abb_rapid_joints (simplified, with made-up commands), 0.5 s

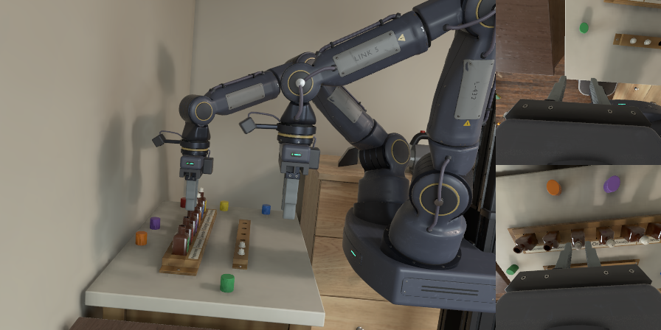R joints -29 61 -6 59 -14 70 32, 570 29 97, 0 0 -100, -1 -100 0, 26. L joints -21 5 -25 114 -20 62 5, 362 279 172, 0 0 -100, -1 -100 0, 46. Torso joints 495. Base. Camera 434 1077 383, 1 -99 -17, -100 -2 8
T_ROB_R: MoveAbsJ [-28.7,60.9,-5.5,58.9,-14.1,69.8,32.0], v10, fine, tool0;
T_ROB_R: g_MoveTo 25.7;
T_ROB_L: MoveAbsJ [-21.2,5.0,-25.3,114.2,-20.3,61.5,5.3], v10, fine, tool0;
T_ROB_L: g_MoveTo 46.1;
Set_torso [494.7];
Set_base [0.0,0.0,0.0];

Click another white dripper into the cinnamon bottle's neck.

T_ROB_R: MoveAbsJ [-31.0,57.2,-5.5,63.5,-13.9,69.5,34.1], v60, fine, tool0;
T_ROB_L: MoveAbsJ [-21.2,5.0,-25.4,114.2,-20.3,61.5,5.3], v10, fine, tool0;
Set_base [0.0,-0.1,0.0];
